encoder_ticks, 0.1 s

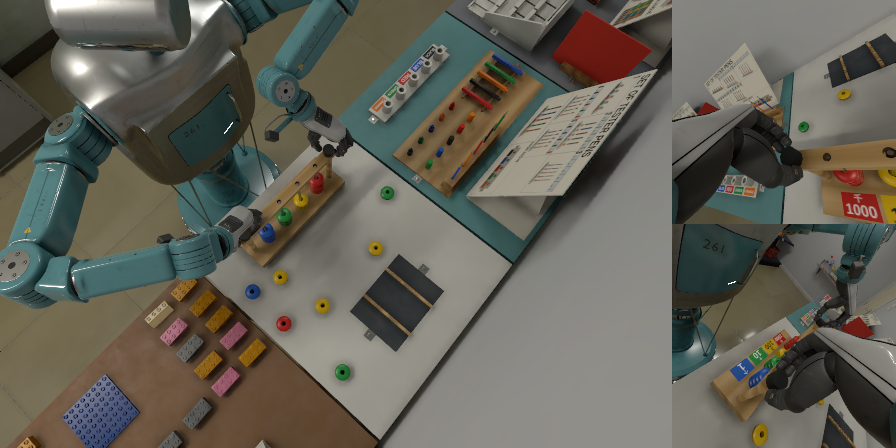R joints 121 50 -100 105 132 -67 -53, 449 -145 1000, 0 0 -100, -20 98 0, 32, tips 15 23 124, 21 70 125, 4 70 125. L joints 141 29 -113 128 85 -89 126, 450 140 1000, 0 -1 -100, -85 -53 0, 32, tips 15 -23 125, 21 -70 125, 4 -70 125. Torso joints 219. Base. Camera 772 -205 1882, -20 23 -95, 75 67 1
3428,2615,907,3243,3546,1282,1445,32,15,23,124,21,70,125,4,70,125,3653,2374,767,3505,3019,1033,3479,32,15,-23,125,21,-70,125,4,-70,125,219,0,0,2048

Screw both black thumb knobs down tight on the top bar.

3369,2509,959,3106,3606,1076,1155,32,15,23,124,21,70,125,4,70,125,3641,2267,749,3374,3175,931,3717,32,15,-23,125,21,-70,125,4,-70,125,220,0,0,2048
